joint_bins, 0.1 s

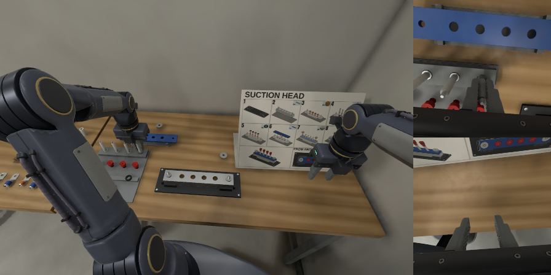R joints -20 19 -10 99 -18 67 1, 439 -183 141, 0 0 -100, 29 -96 0, 40. L joints 27 19 -5 98 -19 54 -5, 395 451 44, 0 0 -100, 29 -96 0, 11. Torso joints 445. Base. Camera 47 29 632, 63 24 -74, 36 -93 0

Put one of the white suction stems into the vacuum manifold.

128 128 128 128 128 128 128 92 123 122 129 130 127 134 133 0 128 128 128 128
